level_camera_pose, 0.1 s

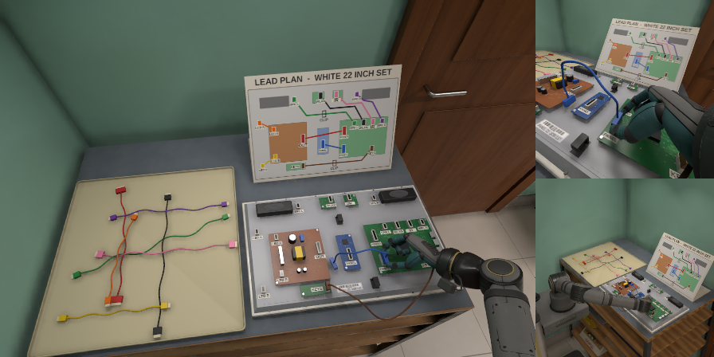R 280 701 284, -62 79 -2, -18 -13 97, 12, tips 15 22 104, 15 55 105, 6 38 52. Base. Camera 1601, 0 81 59, 100 0 0
R570675321438579498482487597012t500500500i500500500m500500500 B500500500

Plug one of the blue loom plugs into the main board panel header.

R570677321438579499480486597000t499528489i503472487
